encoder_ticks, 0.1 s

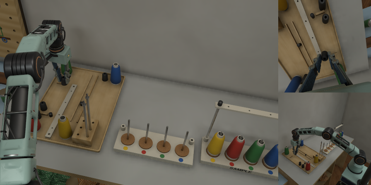R joints -19 60 -8 51 6 66 16, 692 174 87, 6 -1 -100, 6 100 0, 27. Torso joints 387. Base. Camera -209 -309 1028, 69 10 -72, 20 -98 6
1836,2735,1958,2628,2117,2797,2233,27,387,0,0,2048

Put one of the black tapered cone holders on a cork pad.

1865,2662,1958,2724,2114,2775,2194,0,386,0,0,2048
